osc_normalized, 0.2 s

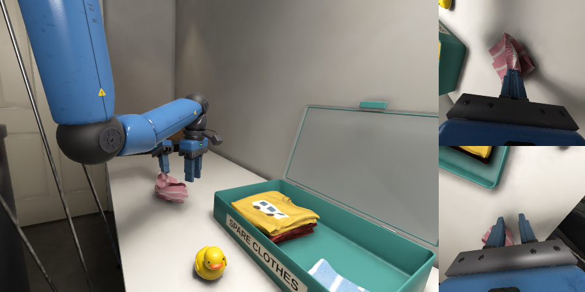R 375 -23 922, 0 -1 -100, -83 -56 1, 30. L 355 218 861, 0 -56 -83, -33 78 -53, 2. Base. Camera 120 -599 1169, 50 83 -22, 86 -50 6

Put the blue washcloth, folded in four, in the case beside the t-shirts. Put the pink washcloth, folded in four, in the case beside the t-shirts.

[-0.010, 0.163, -0.067, 0.007, -0.003, 0.175, 0.36, -0.006, 0.007, 0.002, -0.012, 0.003, 0.006, 0.92, 0.000, 0.000, 0.000]
